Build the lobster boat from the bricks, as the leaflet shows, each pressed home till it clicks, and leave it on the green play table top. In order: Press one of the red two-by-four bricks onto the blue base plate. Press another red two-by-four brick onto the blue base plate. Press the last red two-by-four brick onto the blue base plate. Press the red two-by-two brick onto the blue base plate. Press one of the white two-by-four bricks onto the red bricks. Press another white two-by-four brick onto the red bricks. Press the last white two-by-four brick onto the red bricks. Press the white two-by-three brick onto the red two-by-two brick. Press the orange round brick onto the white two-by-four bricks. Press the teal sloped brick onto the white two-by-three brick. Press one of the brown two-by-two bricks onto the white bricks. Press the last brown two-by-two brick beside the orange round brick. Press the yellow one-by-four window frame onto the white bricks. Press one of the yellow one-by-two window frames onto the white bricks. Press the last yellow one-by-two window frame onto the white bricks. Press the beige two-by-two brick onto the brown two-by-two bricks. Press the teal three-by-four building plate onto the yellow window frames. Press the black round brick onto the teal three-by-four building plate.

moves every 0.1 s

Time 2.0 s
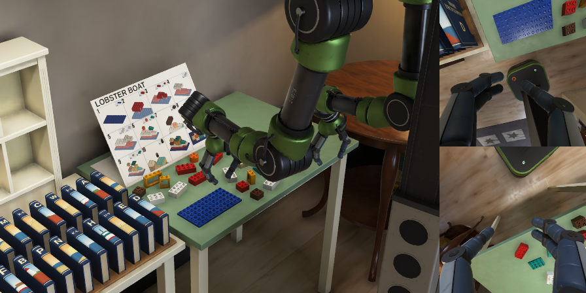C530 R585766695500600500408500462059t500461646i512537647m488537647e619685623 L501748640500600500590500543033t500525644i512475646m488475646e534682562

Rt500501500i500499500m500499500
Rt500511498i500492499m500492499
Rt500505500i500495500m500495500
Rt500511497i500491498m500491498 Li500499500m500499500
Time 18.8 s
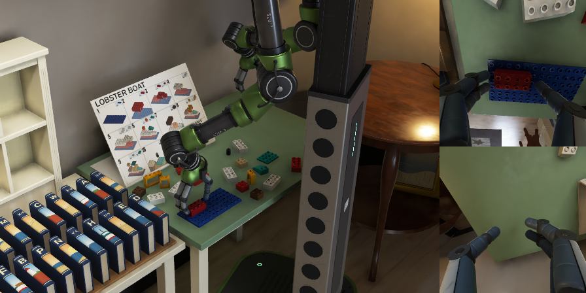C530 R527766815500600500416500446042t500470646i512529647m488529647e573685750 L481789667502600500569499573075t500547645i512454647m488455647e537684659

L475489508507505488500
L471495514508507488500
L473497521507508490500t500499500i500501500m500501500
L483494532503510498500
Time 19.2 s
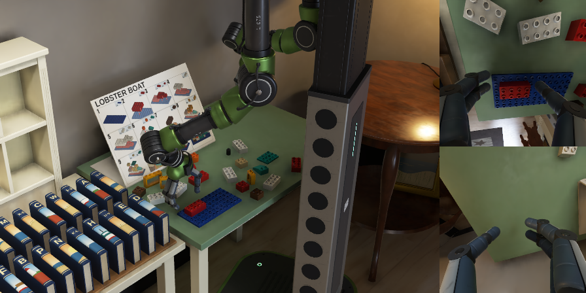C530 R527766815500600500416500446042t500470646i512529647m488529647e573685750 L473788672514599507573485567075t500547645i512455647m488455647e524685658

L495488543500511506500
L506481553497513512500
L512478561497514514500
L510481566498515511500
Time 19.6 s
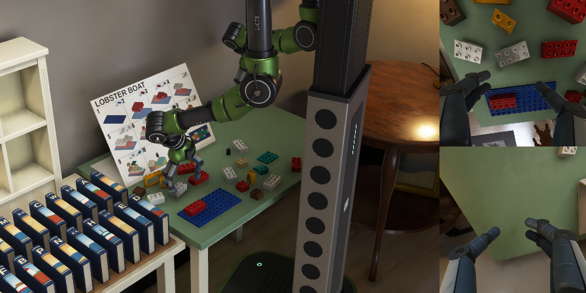C530 R527766815500600500416500446042t500470646i512529647m488529647e573685749 L473782687504600502582496557074t500546645i512455647m488455647e527685655

L506487570500515506500
L500495572501514503500
L496501572500513501500
L494506567500513501500
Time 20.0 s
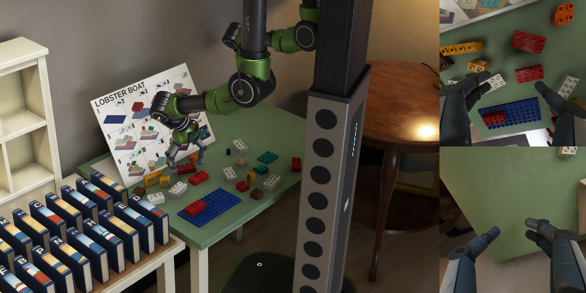C530 R527766815500600500416500446042t500470646i512529647m488529647e573685750 L472781709500600500590500544074t500546645i512455647m488455647e521686656

L495510560500512500500
L496515545500509500500
L498518530500506499500
L499515516
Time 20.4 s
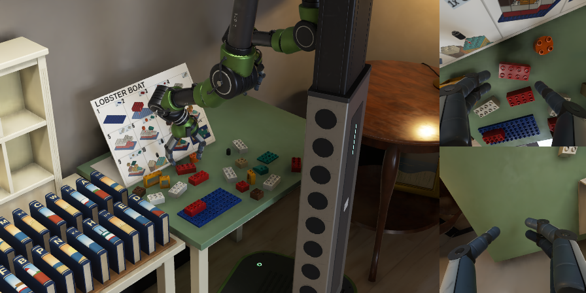C530 R527766815500600500416500446042t500470646i512529647m488529647e573685749 L471786723500600499594500535074t500546645i512455647m488455647e509685666

L500510507501502500500
hold
hold
hold
L500500499500500500500
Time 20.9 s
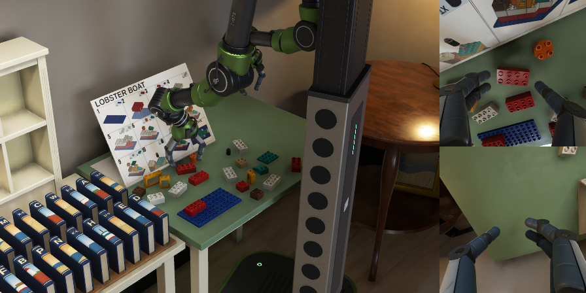C530 R527766815500600500416500446042t500470646i512529647m488529647e573685749 L471787724500600500594500534074t500546645i512455647m488455647e506684668

hold
L500499499
hold
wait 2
L501504499
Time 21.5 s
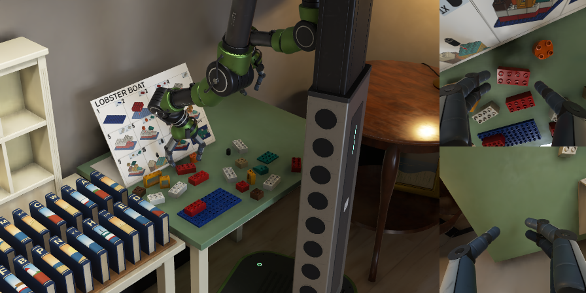C530 R527766815500600500416500446042t500470646i512529647m488529647e573685749 L471787724500600500594500534074t500546645i512455647m488455647e506684668

L501509498
L501514498
L501516499
L501514499
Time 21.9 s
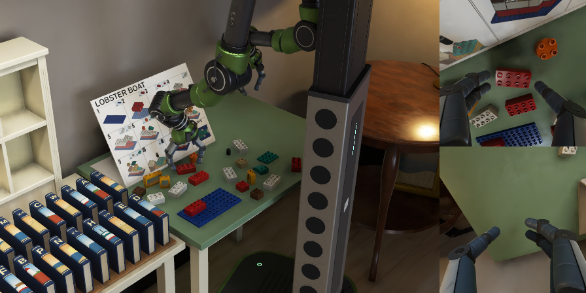C530 R527766815500600500416500446042t500470646i512529647m488529647e573685749 L471791724500600500594500534074t500546645i512455647m488455647e505684670

L501510499
L501506499
hold
hold
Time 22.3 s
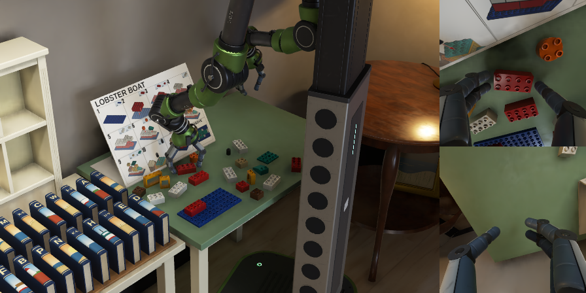C530 R527766815500600500416500446042t500470646i512529647m488529647e573685749 L471794724500600500594500534074t500546645i512455647m488455647e503683672

Lt500496500i500504500m500504500
Lt500495500i500505500m500505500
Lt500495500i500505500m500505500
Lt500495500i500505500m500505500
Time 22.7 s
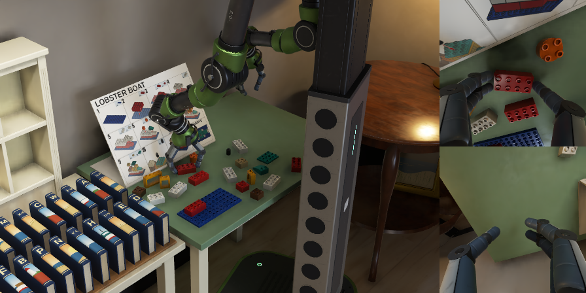C530 R527766815500600500416500446042t500470646i512529647m488529647e573685749 L471794724500600500594500534063t500541645i512460647m488460647e503683672

Lt500495500i500505500m500505500
Lt500495500i500505500m500505500
Lt500499500i500501500m500501500
Lt500495500i500503500m500503500
Lt500492499i500506499m500506499
Lt500490499i500507499m500507499
Li500508499m500508499
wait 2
L501488497
L502478492500499500500
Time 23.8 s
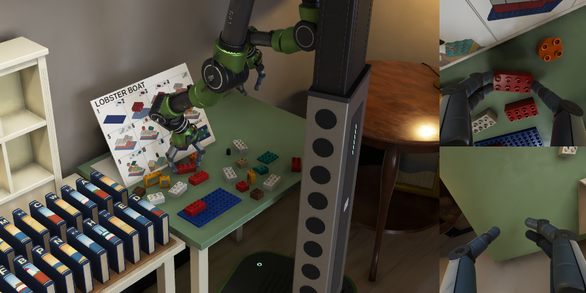C530 R527766815500600500416500446042t500470646i512529647m488529647e573685749 L471792724500600500594500534059t500538645i512462647m488462647e503684671

L504471481499497500500
L507472467499495500500
L509477450499492500500
L512482437499489499500
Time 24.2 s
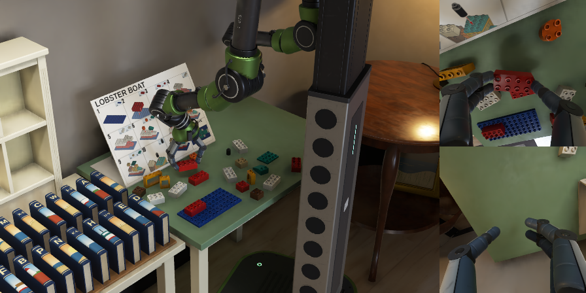C530 R527766815500600500416500446042t500470646i512529647m488529647e573685749 L473784714500600499592500539059t500538645i512462647m488462647e513685662

L514485429500487499500
L515486425500486499500
L514488423499485498500
L512491423499485496500
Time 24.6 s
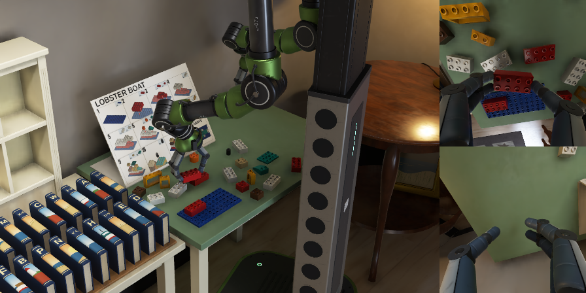C530 R527766815500600500416500446042t500470646i512529647m488529647e573685750 L477780691502600500585498552059t500538645i512462647m488462647e529685652

L511497424499484493500
L512503426500484492500
L518506435499484497500
L525507446498484504500
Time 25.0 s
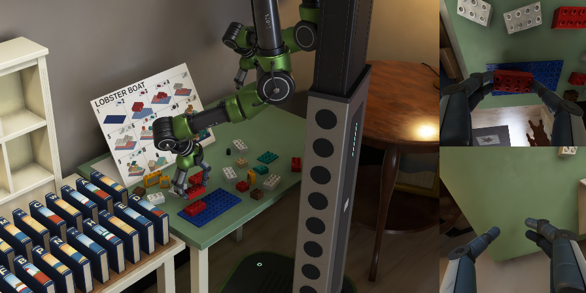C530 R527766815500600500416500446042t500470646i512529647m488529647e573685750 L480781669508600502575493566059t500538645i512462647m488462647e536684657

L526510462497487508500
L523513476496490509500
L515512487
L508509494
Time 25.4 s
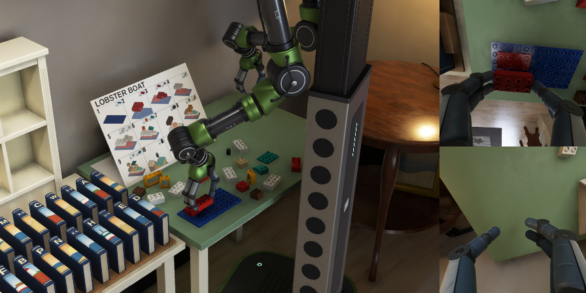C530 R527766815500600500416500446042t500470646i512529647m488529647e573685750 L487784661500600499568500573059t500538645i512462647m488462647e545681663

L503505497499499502500
hold
hold
hold
hold
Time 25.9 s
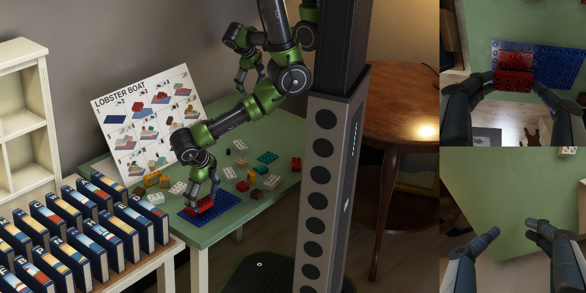C530 R527766815500600500416500446042t500470646i512529647m488529647e573685750 L487785661499600499568502574059t500538645i512462647m488462647e546681664

hold
hold
L501501499500500499500t500482496i500514498m500514498
L502503498t500471492i500522495m500523495
L502508498t500467489i500527494m500527494
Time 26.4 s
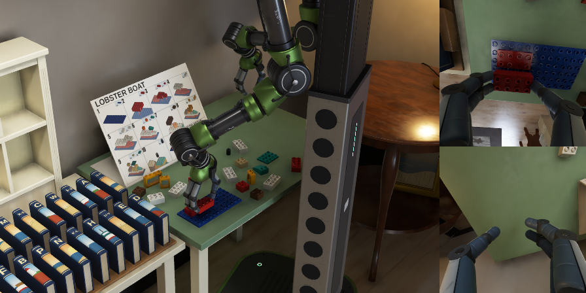C530 R527766815500600500416500446042t500470646i512529647m488529647e573685750 L487785661500600499568501574058t500537645i512462647m488462647e546681664

L502512499t500467489i500528493m500528493
L500514500
L499513501t500468490
L498509501
